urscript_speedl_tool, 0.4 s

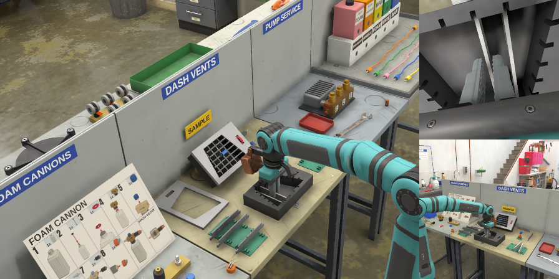R 122 1202 1372, 1 100 -1, -63 0 -78, 12. Camera 1234, -5 58 82, 100 8 0

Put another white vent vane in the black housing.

speedl(in_tool([0.000, 0.002, -0.034, 0.00, 0.00, 0.00]), a=5)
rq_move(228)
